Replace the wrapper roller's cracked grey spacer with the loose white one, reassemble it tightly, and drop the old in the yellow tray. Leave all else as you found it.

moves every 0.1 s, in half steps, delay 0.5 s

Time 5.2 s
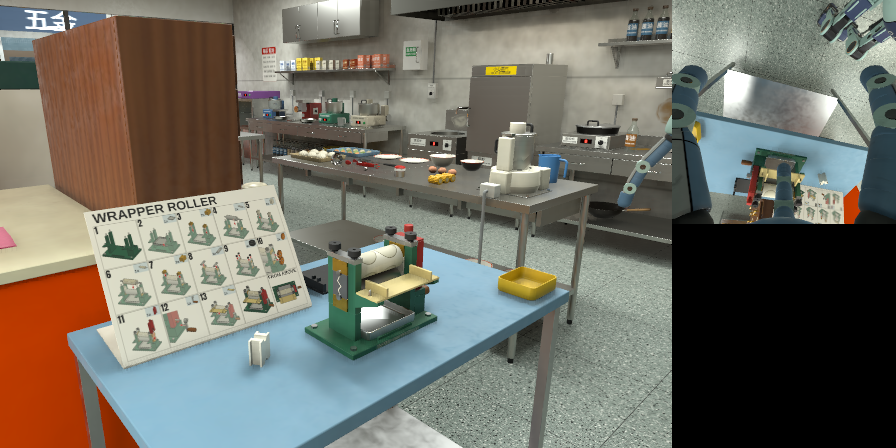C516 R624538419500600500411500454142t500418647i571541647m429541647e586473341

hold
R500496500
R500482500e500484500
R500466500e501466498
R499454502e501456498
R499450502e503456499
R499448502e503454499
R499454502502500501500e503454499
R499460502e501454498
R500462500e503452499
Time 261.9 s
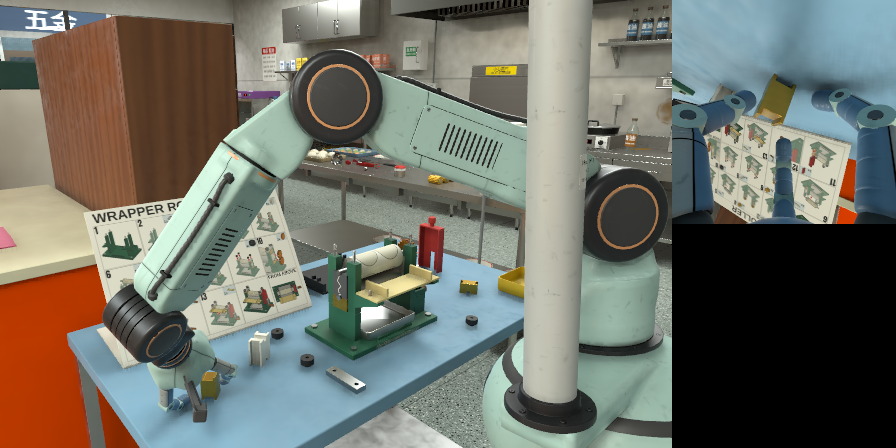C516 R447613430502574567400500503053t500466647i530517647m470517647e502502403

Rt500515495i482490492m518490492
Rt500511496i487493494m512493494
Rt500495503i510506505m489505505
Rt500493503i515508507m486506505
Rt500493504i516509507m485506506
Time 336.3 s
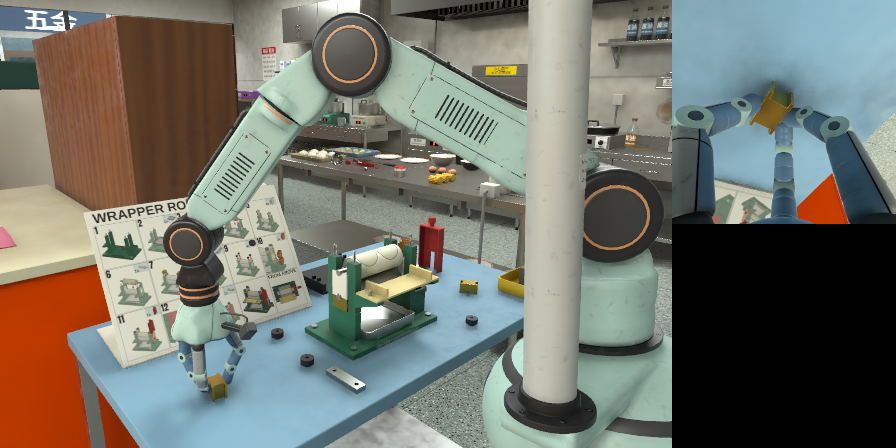C516 R450615431500600500417500444014t500468647i504504645m493504644e509490427

R536418531500560502500
R551422543498576500500
R561432554498586500500
R564440559498592500500
R566444559499594498500
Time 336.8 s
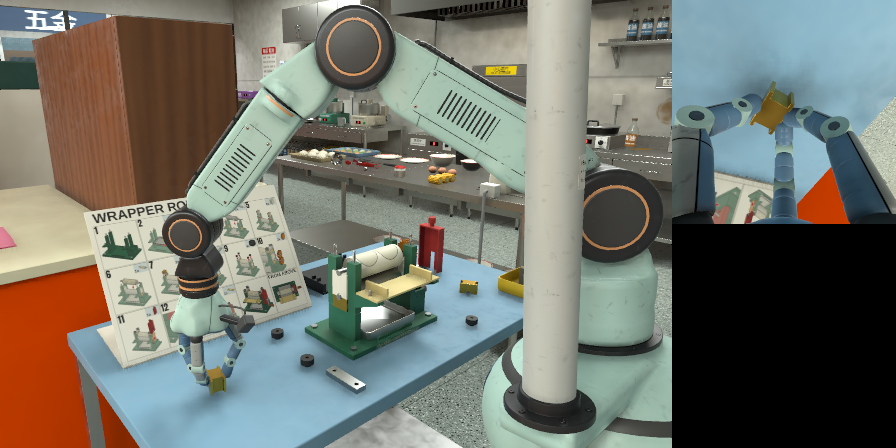C516 R451606433499600500410499457014t500469647i504505645m493504644e514483428

R566444559499598498500
R563448554498598500500
R563448554499598498500
R565446557499598498500i485488488
R563448556500598498500
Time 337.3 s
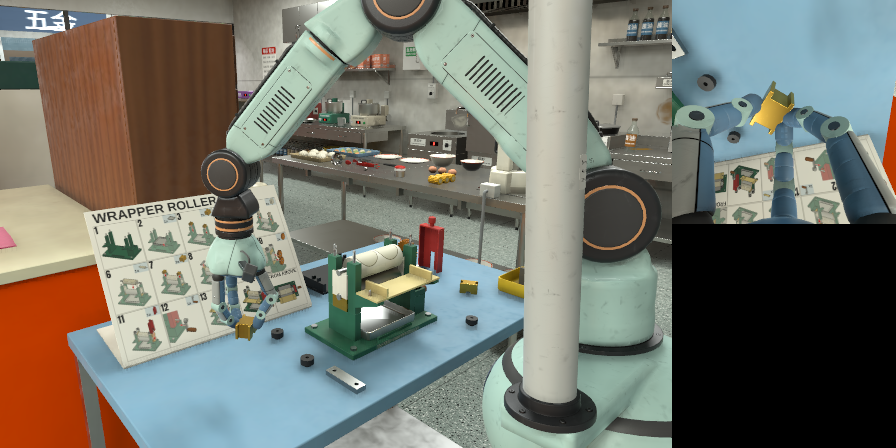C516 R465589445498600499404498527014t500469647i504505645m493504644e531467433

R565448557499598498500
R566444559498598500500
R568444560499594498500
R566448559499586498500
R563454556499576498500
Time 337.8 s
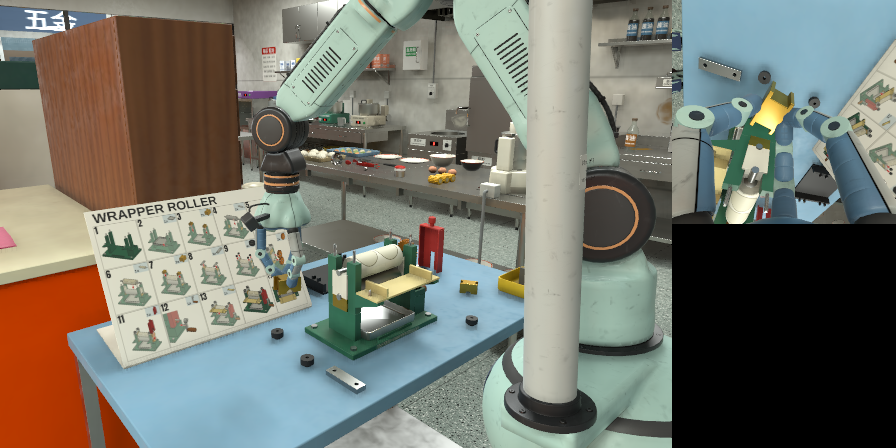C516 R483575460498600499463500593014t500469647i504505645m493504644e547457436

R554476548499560498500
R539504534500540498500
R522524522500526498500
R508532508500516500500
R501522502500508500500
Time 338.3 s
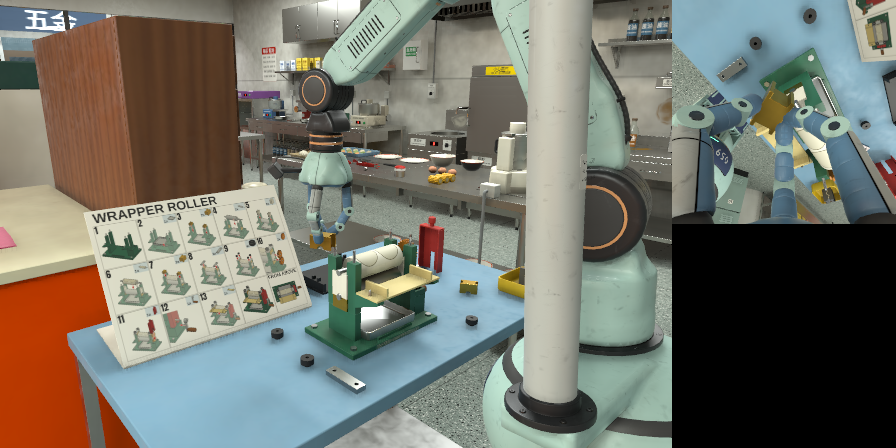C516 R501561476497600499547503588014t500469647i504504645m493504644e562450435

hold
hold
hold
R500506498
R502512499498502501500
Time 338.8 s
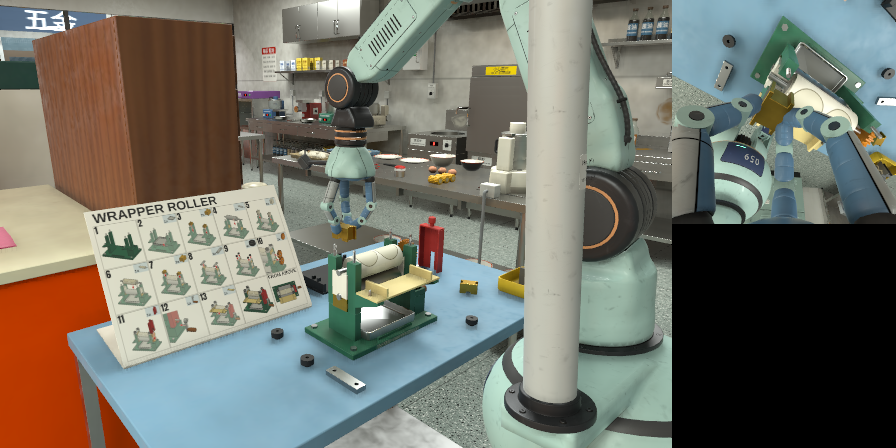C516 R508564483498600498572503569014t500469647i504504645m493504644e563451438

R502518500
R502522500
R500524498
R498526500
R500528500
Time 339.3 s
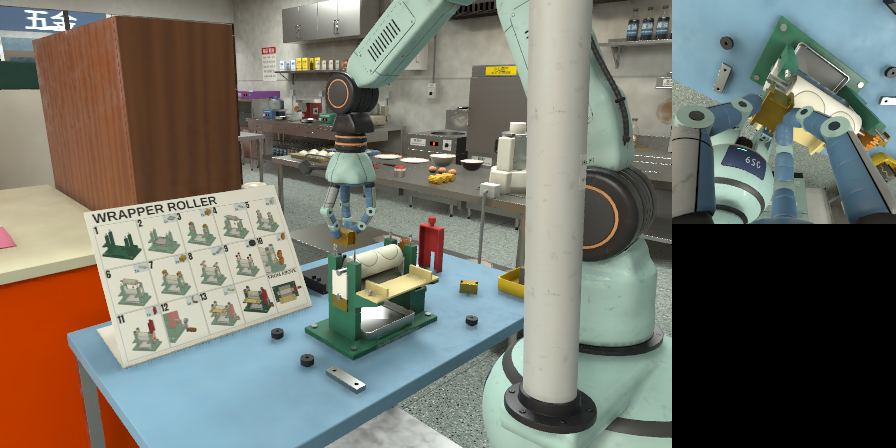C516 R508566483497600498572503569014t500469647i504504645m493504644e562451438

R500526500
R500522498
R500518500
R500508500
hold
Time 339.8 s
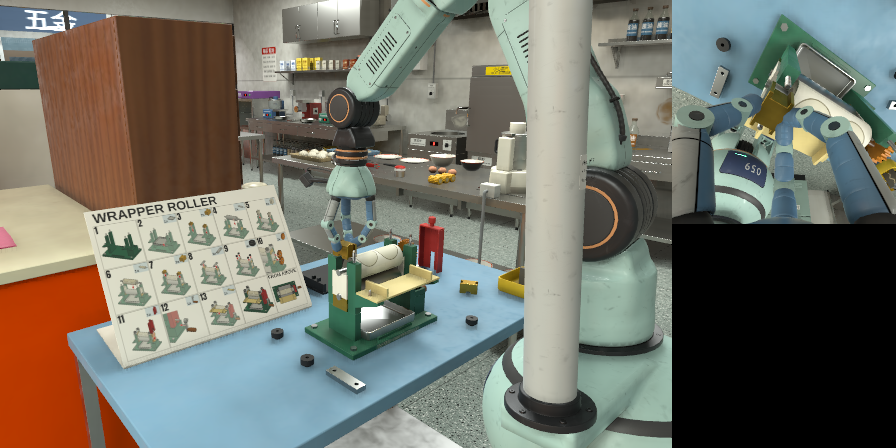C516 R508573483497600497572504569014t500469647i504504645m493504644e559453441

Rt500518493i486488489
hold
R500502500t500514495i489491492m512493492
Rt500505499i496497498m504497498
Rt500499500i501500500m499500500
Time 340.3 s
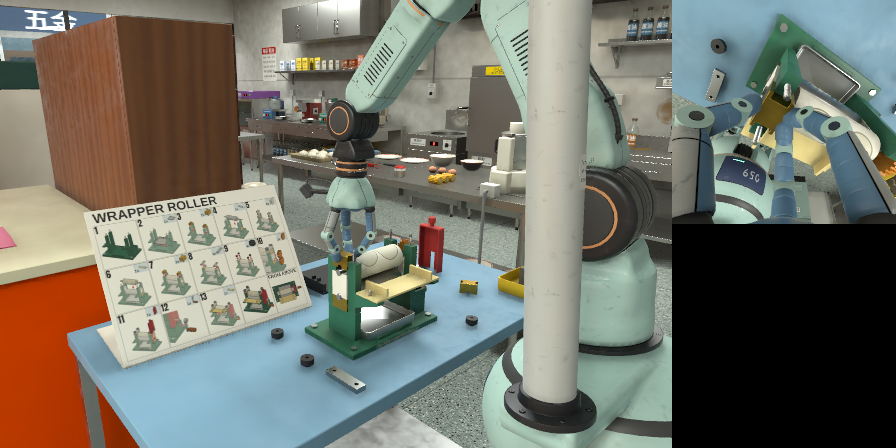C516 R508577483497600497572504569014t500469647i504504645m493504644e557454443

Rt500497500i503502500m497502500
Rt500496500i505503500m496502500
Rt500484499i528515500m479512501
R500500500t500488500i535518500m479512502
Rt500496500i534517499m482511502
Rt500506500i512506500
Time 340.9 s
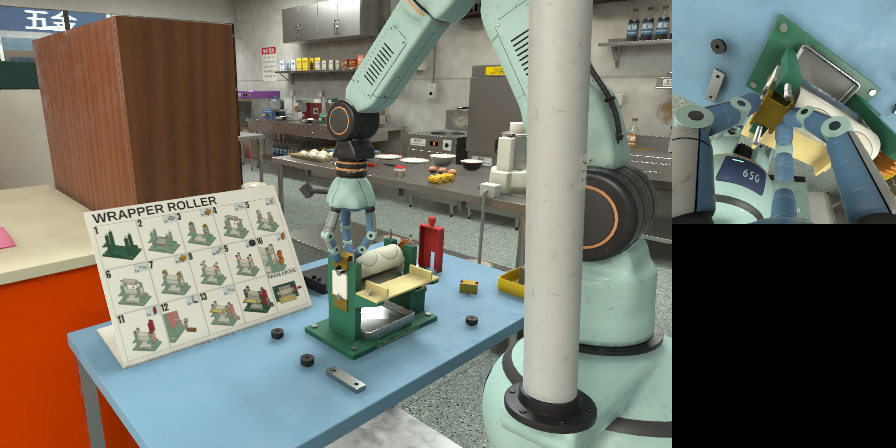C516 R508577483497600497572504569019t500466647i505505645m490506644e557454443

Rt500508500i499499501m496503500
Rm498501500
hold
Rm499500500
Ri499499500
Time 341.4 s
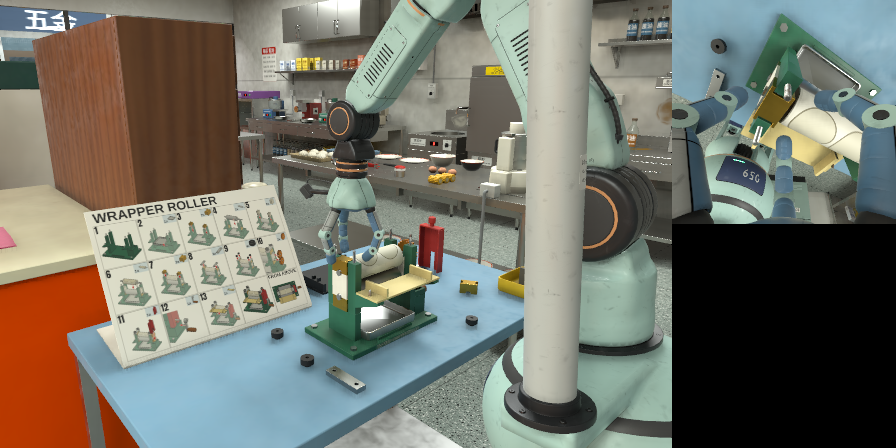C516 R508577483497600497572504569065t500458647i538522645m469518647e557454443

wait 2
R500474500500498500500t500499500i501500500m499501500
R501446502
R511426507500496500500
R519422515500494500500
R533432526500494498500
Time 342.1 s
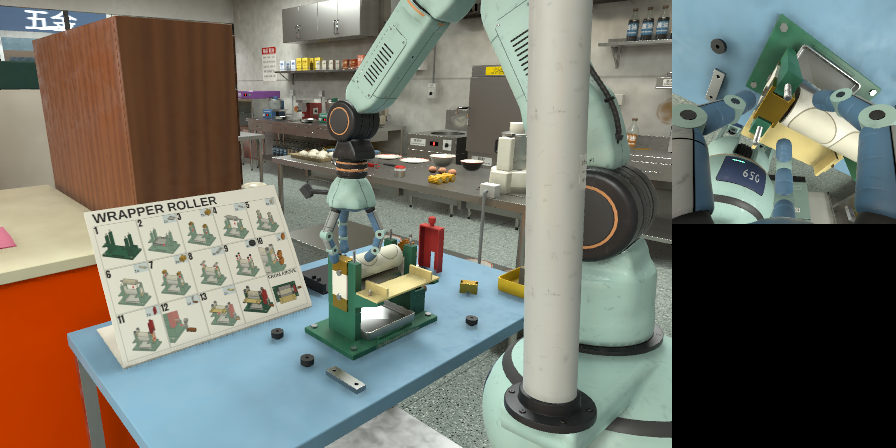C516 R508577483497600497572504569060t500462647i533519646m467519647e557454443

R548452538499494498500
R560472549500492498500
R572488559500490498500
R584506568500488498500
R591520575500486498500
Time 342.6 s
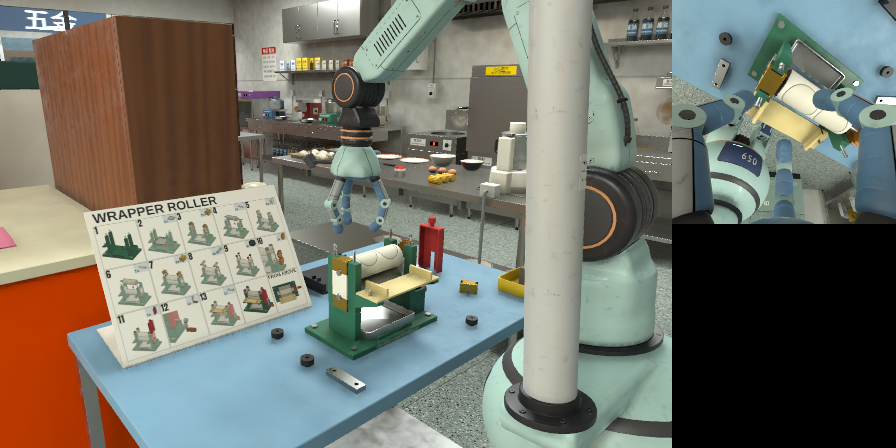C516 R513559486497600498570504572062t500461647i534519646m467520647e566450436

R596526579502484499500
R598528579502484499500
R597530577502484499500
R595532576502484499500
R596534579503484497500
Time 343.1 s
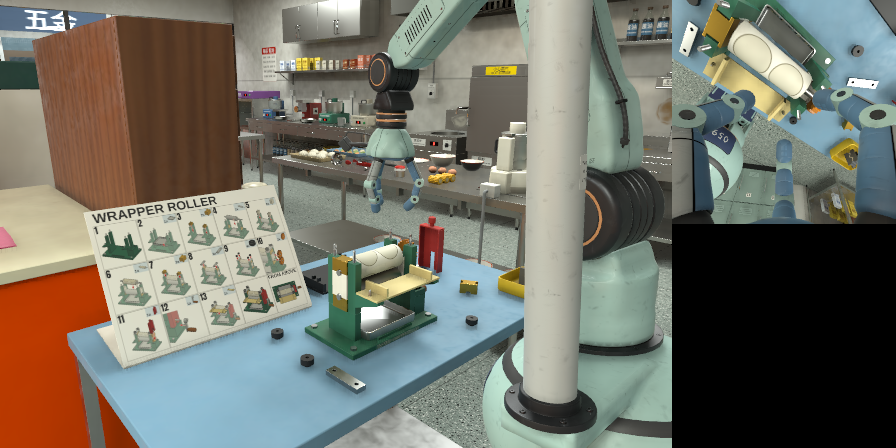C516 R536558505498600497561504579062t500461647i534519646m467520647e571450440

R593536576503486497500
R586542570502486499500
R579552564502486499500
R567564555502486499500
R553574544502488499500
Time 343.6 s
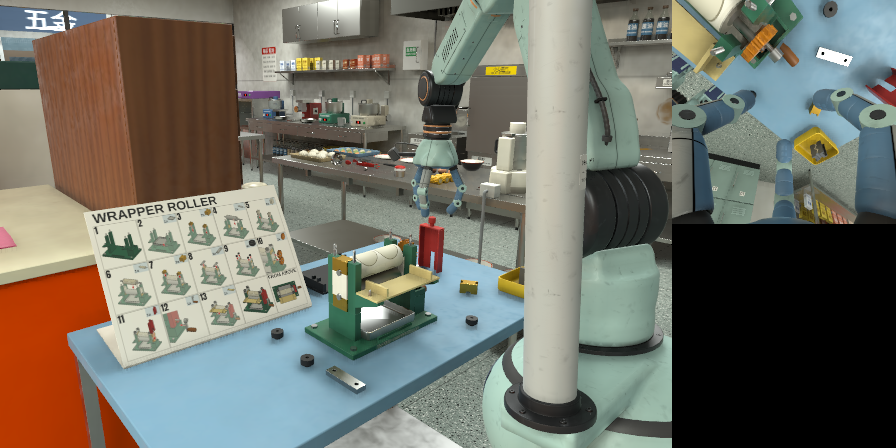C516 R562566526499600498548502588062t500461647i534519646m467520647e575455455

R538586532503490497500
R525596523503490497500
R513600513504490499500
R505596505502492500500
R500580500502494500500
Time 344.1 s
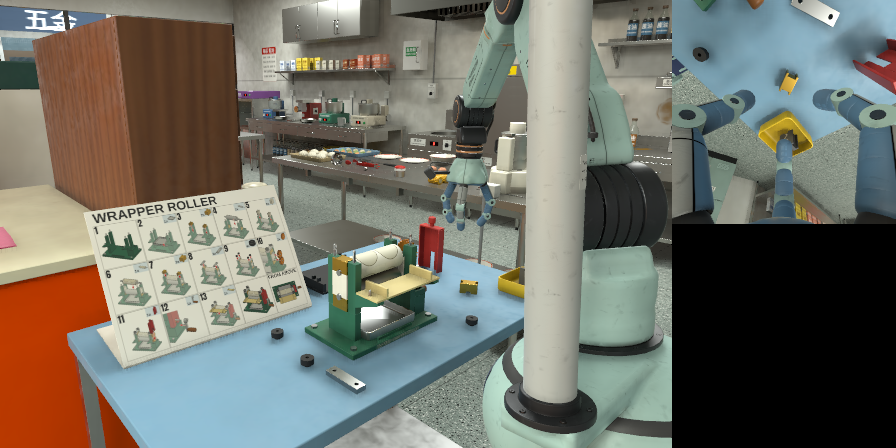C516 R579580540499600498538502592062t500461647i534519646m467520647e581465472

R498554500502496499500
R499530498
hold
hold
R500500500
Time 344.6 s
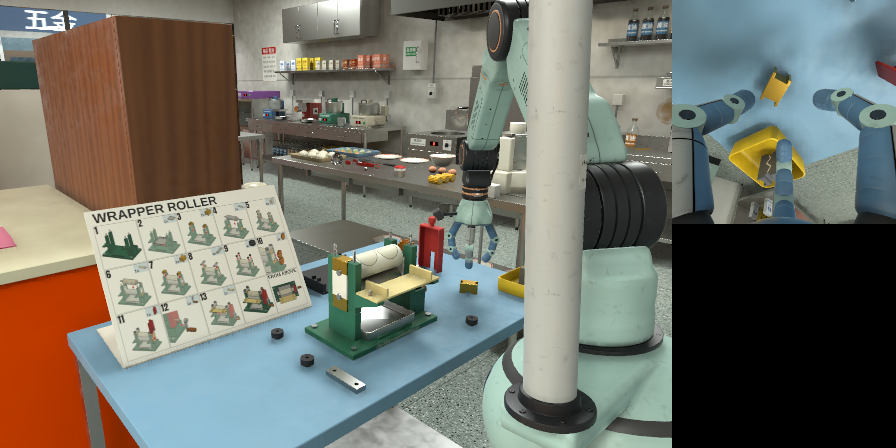C516 R583605543500600500531501595062t500461647i534519646m467520647e583478485

R500502500
R502516500
R502530500500500502500
R501532502
R500526502
R500516500
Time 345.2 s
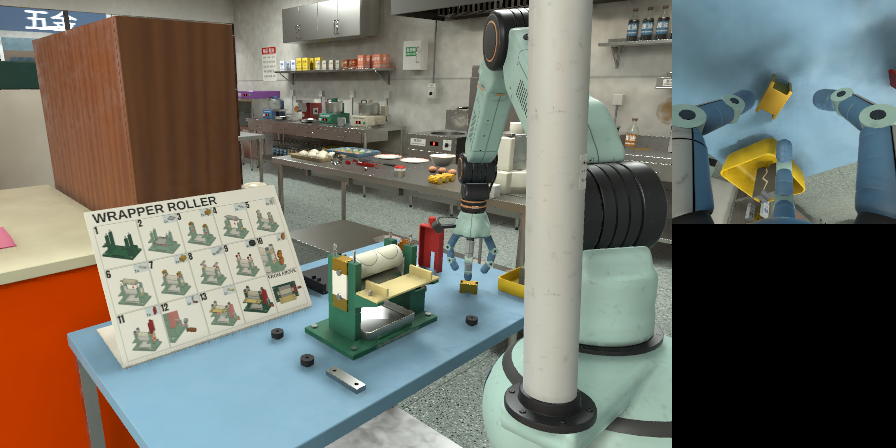C516 R583609543500600500530500595062t500461647i534519646m467520647e582480487

hold
hold
Rt500505500i496498500m504497500
hold
Rt500505500i496498500m504497500
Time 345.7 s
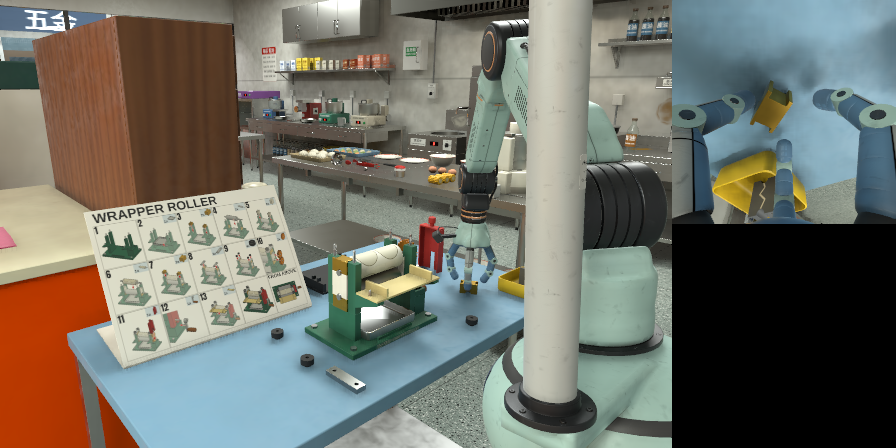C516 R583615543500600500530500595062t500461647i534519646m467520647e582484490

Rt500505500i496498500m504498500
Rt500505500i496498500m504498500
Rt500500499i496498500m504498500
R500500500t500498500i496498500m504498500
Rt500498500i496498500m504498500
Ri496498500m504498500
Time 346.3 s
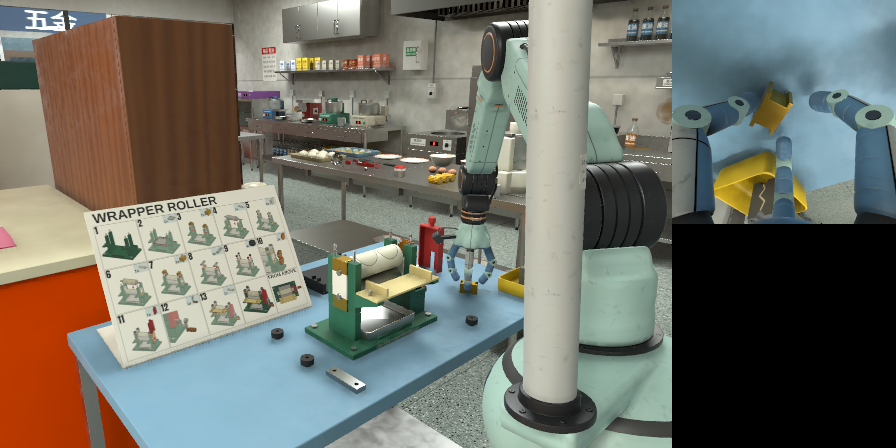C516 R583615543500600500530500595052t500466647i530517646m471517647e583484490

Ri496498500m504498500
Ri496498500m504498500
Ri496498500m504497500
Ri496498500m504497500
Ri496498500m504497500
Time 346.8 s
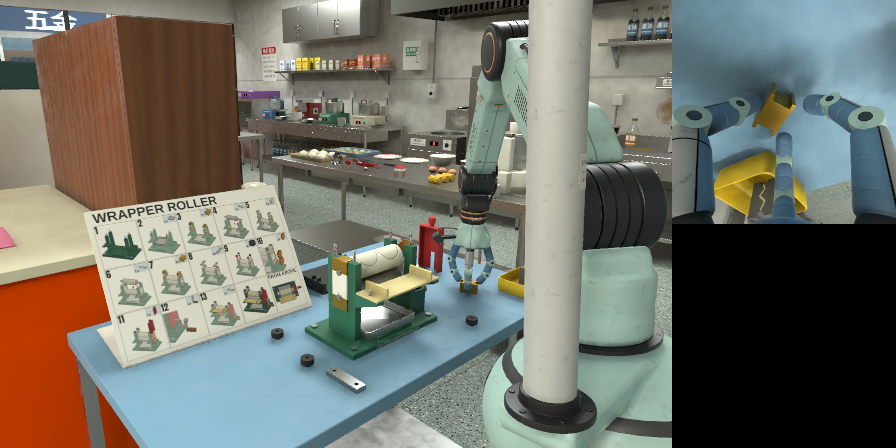C516 R583615543500600500530500595043t500467647i524514646m477514647e583484490

Ri496498500m504498500
Ri496498500m504498500
Ri496498500m504498500
Ri496498500m504497500
Ri496497500m505497500
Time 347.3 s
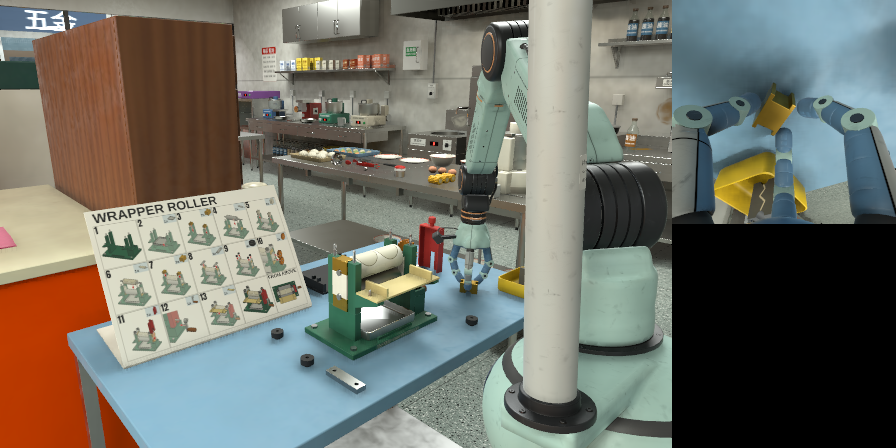C516 R583615543500600500530500595033t500467647i518511646m483510647e583484490

Ri496497500m500500499
Ri496497500m499501500
Ri496497500
Ri495497500
Ri495497500m499500500
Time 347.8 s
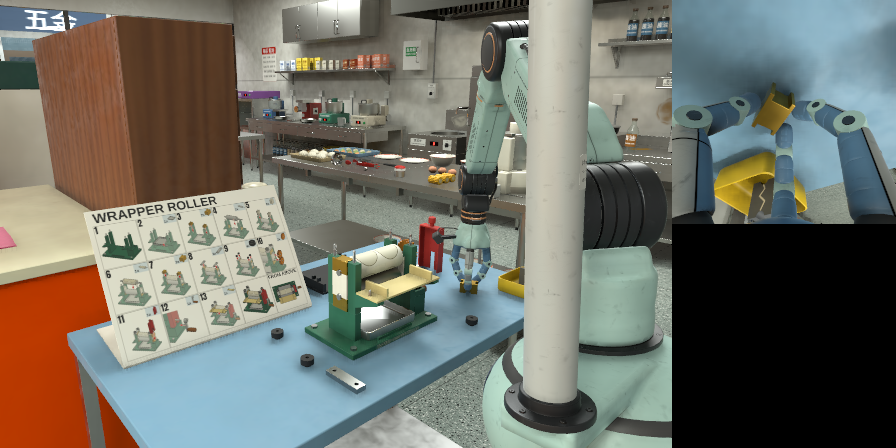C516 R583615543500600500530500595025t500467647i513508647m488507647e583484490

Ri495496500
Rt500504499i496497497m504497498
Rt500511497i489493492m512493494
Rt500517494i484489487m519489489
Rt500518493i484488487m517490489
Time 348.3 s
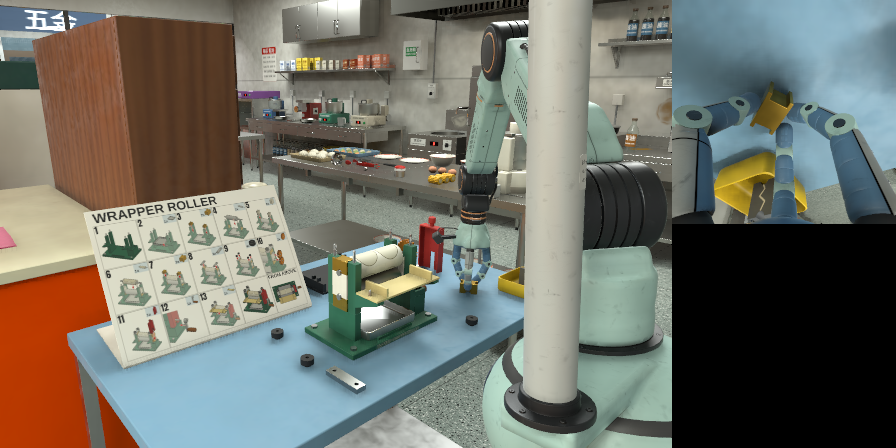C516 R583615543500600500530500595024t500466647i508506648m487508647e583484490

Ri483488487m516491489
Rt500517494
hold
hold
R498474500500494500500
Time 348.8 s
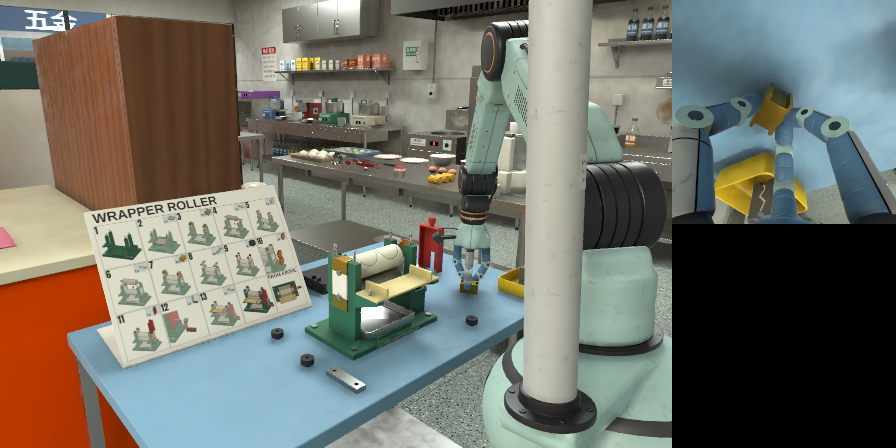C516 R583615543500600500530500595015t500469646i504505645m492505644e583484490

R497446497500482500500
R486422488500460500500
R474410479500438500500
R460408470500422500500
R450418461499414498500
R441428455499408498500
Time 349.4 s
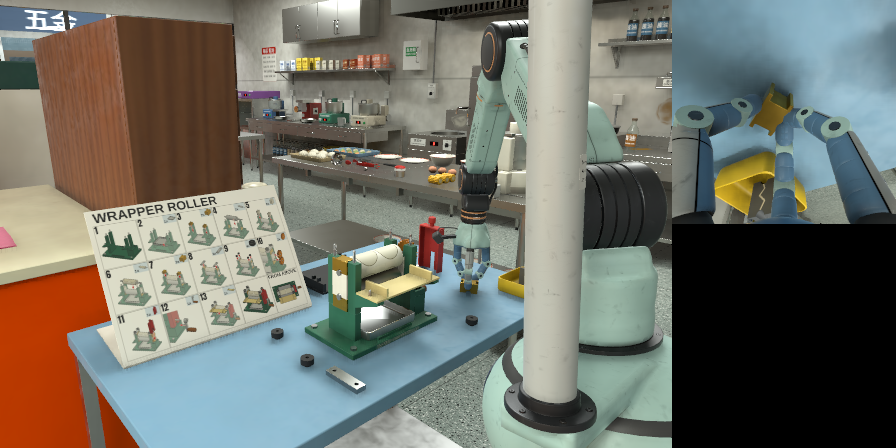C516 R583612543500600500527500596015t500469646i503505645m492505644e582481487

R436434452498402500500
R436442452496404499500
R434444451496402499500
R436444452498402500500
R434444449498402500500
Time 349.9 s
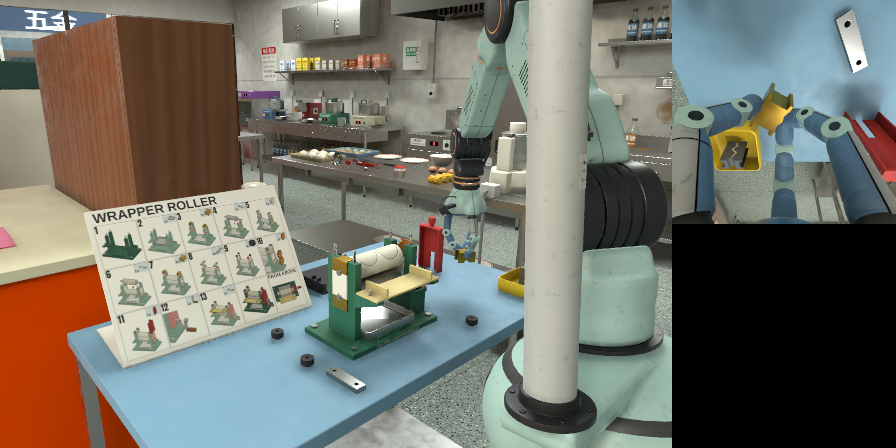C516 R573589535500600501461499592015t500469646i503505645m492505644e577465471

R434444449496404499500
R431442446496404499500
R433444447498410500500
R434450449498420500500
R442472457498440500500
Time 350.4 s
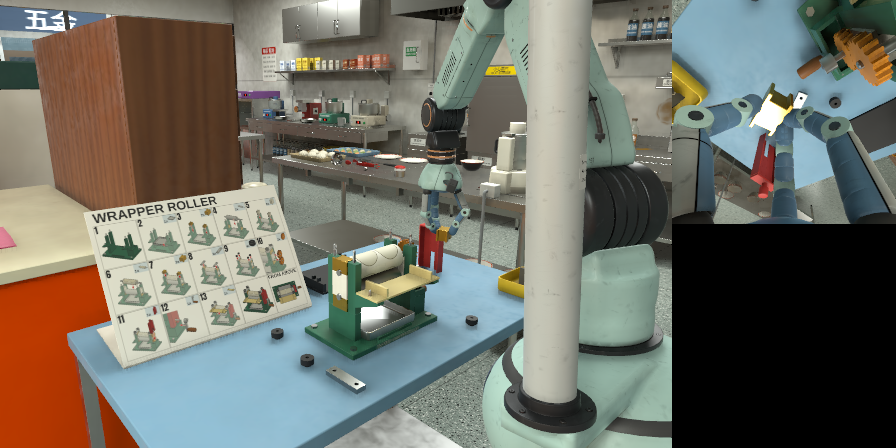C516 R556574522501600501403501525015t500469646i503505645m492505644e572455455

R458500469498460500500
R477522484498472500500
R489532493498482501500
R497524497498492501500
hold
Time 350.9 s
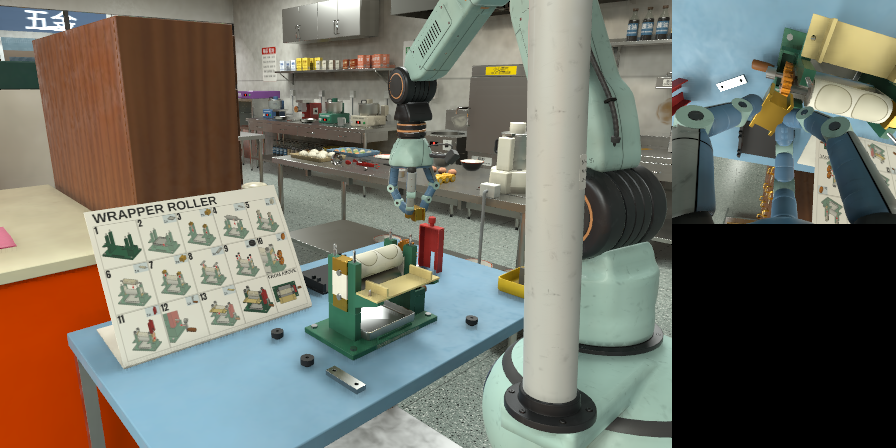C516 R536559507502600501418502443015t500469646i503505645m492505644e570450443

hold
hold
R502502500502500499500
R504508501504500499500
R504516499
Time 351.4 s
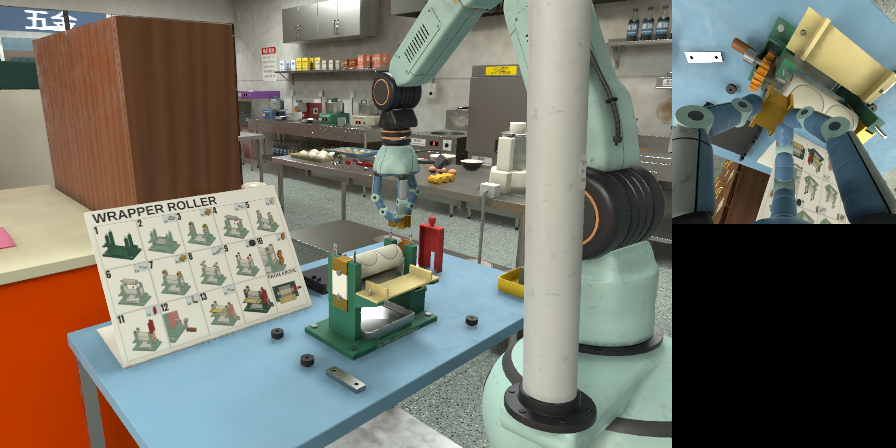C516 R533565504502600500427501431015t500469646i503505645m492505644e568452444

R502520499
R500524500
R500526500
R500526500
R500524500
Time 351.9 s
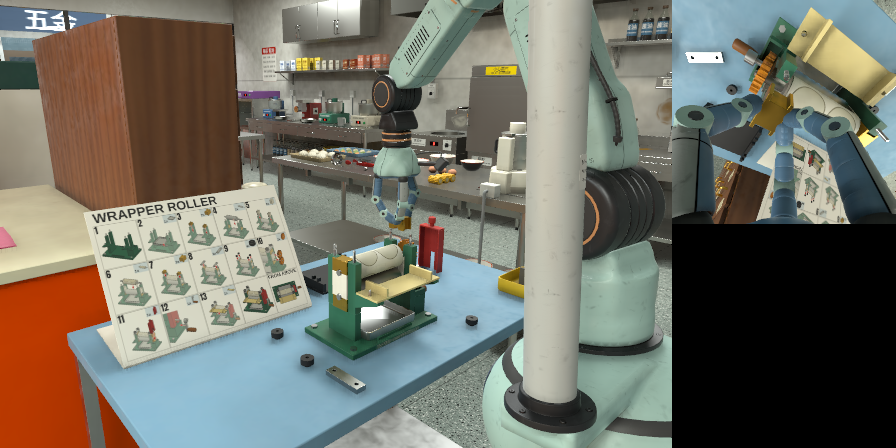C516 R533566504503600501427503431015t500469646i503505645m492505644e568452445

R500522500
R500518500
hold
hold
hold
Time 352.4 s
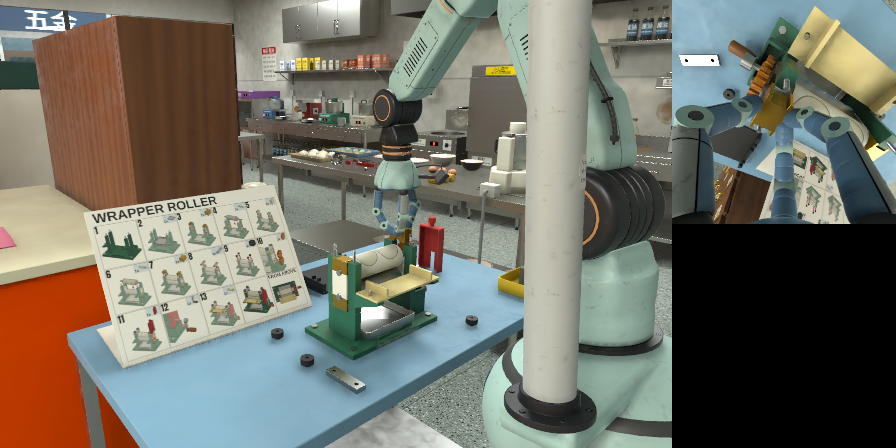C516 R534573504503600501427503431015t500469646i503505645m492505644e566454448

R500500500t500508497i491493494m508495495
Rt500501500i499500500m501500500
Rt500498500i502501500m498501500
Rt500496500i503502500m497502500
Rt500490500i514507500m486508501
